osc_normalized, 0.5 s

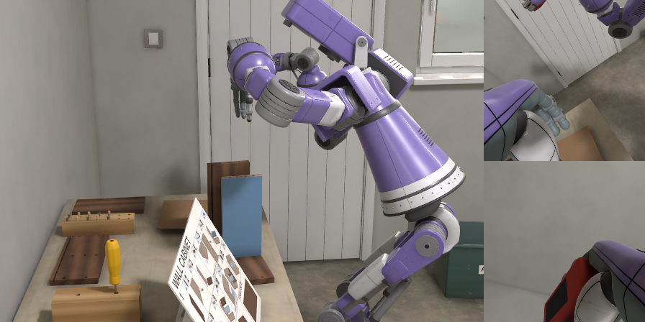R 540 -322 391, 67 -66 -34, 74 66 17, 35, tips 3 22 122, 21 69 125, 5 75 126, -14 65 122. L 353 196 352, -7 3 -100, -48 88 6, 45, tips 15 -17 124, 21 -77 125, 4 -77 125, -13 -78 121. Base. Camera -414 1916 791, 40 -87 -29, -91 -42 -1

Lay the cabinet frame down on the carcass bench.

[0.000, 0.000, 0.000, 0.000, 0.000, 0.000, 0.58, 0.000, 0.000, 0.000, 0.000, 0.000, 0.000, 0.000, 0.000, 0.000, 0.000, 0.000, 0.000, -0.162, 0.371, -0.073, 0.059, -0.150, 0.066, 0.06, 0.000, 0.000, 0.000, 0.000, 0.000, 0.000, 0.000, 0.000, 0.000, 0.000, 0.000, 0.000, 0.000, 0.000, 0.000]
